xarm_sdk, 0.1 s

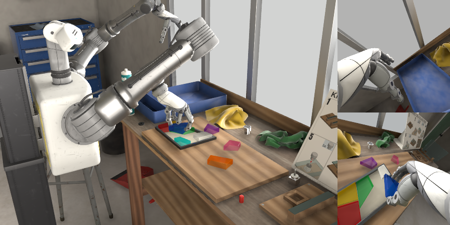R 462 -45 90, 7 9 -99, 57 -82 -4, 56, tips 13 15 134, 26 87 135, 7 86 135, -11 46 60. L 663 381 332, 0 0 -100, -100 0 0, 104, tips 9 10 133, 25 -112 135, 6 -113 135, -11 -113 131. Camera -117 -1180 688, 39 83 -39, 90 -44 -4
right.set_servo_cartesian([462.1, -45.2, 90.1, -177.7, -6.2, 34.7])
right.set_gripper_position(457)
right.move_thumb(12.7, 14.9, 134.2)
right.move_index(25.7, 87.5, 135.5)
right.move_middle(7.2, 86.4, 135.4)
right.move_ring(-10.7, 46.2, 60.1)
left.set_servo_cartesian([663.0, 381.1, 331.6, 179.9, 0.0, -90.0])
left.set_gripper_position(850)
left.move_thumb(8.8, 9.9, 133.1)
left.move_index(24.9, -112.5, 134.8)
left.move_middle(6.5, -112.5, 135.3)
left.move_ring(-11.4, -113.2, 131.3)

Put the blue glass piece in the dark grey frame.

right.set_servo_cartesian([460.0, -5.9, 85.5, -174.3, -6.7, 15.2])
right.set_gripper_position(337)
right.move_thumb(13.7, 36.1, 131.1)
right.move_index(24.6, 76.2, 134.6)
right.move_middle(6.8, 76.0, 133.3)
right.move_ring(-10.7, 45.9, 60.2)
left.set_servo_cartesian([663.3, 381.0, 331.4, 179.9, 0.1, -90.0])
